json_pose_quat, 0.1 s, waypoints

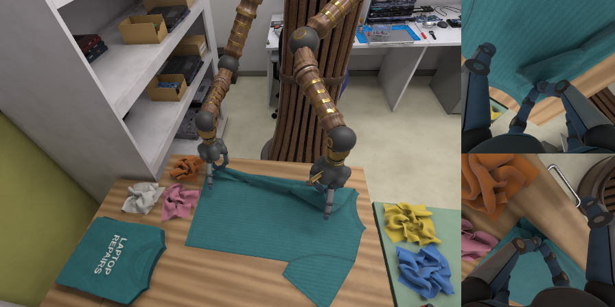R 621 -390 841, 0 0 -100, -8 100 0, 0, tips 0 -4 179, 115 0 177, -1 15 178, -115 0 177. L 684 88 880, 0 0 -100, 8 -100 0, 0, tips 0 10 178, 115 0 177, 0 -9 178, -115 0 177. Base. Camera 1244 -49 1699, -62 -26 -74, -26 96 -11
{"right": {"position": [0.621, -0.390, 0.841], "rotation": [0.001, 0.039, -0.999, 0.001], "gripper": 0.000, "thumb": [0.000, -0.004, 0.179], "index": [0.115, 0.000, 0.177], "middle": [-0.001, 0.015, 0.178], "ring": [-0.115, 0.000, 0.177]}, "left": {"position": [0.684, 0.088, 0.880], "rotation": [0.001, -0.999, -0.038, 0.001], "gripper": 0.000, "thumb": [0.000, 0.010, 0.178], "index": [0.115, 0.000, 0.177], "middle": [0.000, -0.009, 0.178], "ring": [-0.115, 0.000, 0.177]}, "base": [0.000, 0.000, 0.000]}

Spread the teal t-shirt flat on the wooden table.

{"right": {"position": [0.609, -0.392, 0.850], "thumb": [0.000, 0.005, 0.174], "index": [0.113, 0.000, 0.178], "middle": [0.000, 0.002, 0.172], "ring": [-0.113, 0.000, 0.178]}, "left": {"position": [0.656, 0.085, 0.909], "rotation": [0.000, -0.999, -0.032, -0.001], "thumb": [0.000, 0.001, 0.174], "index": [0.114, 0.000, 0.178], "middle": [0.000, 0.003, 0.172], "ring": [-0.113, 0.000, 0.178]}}
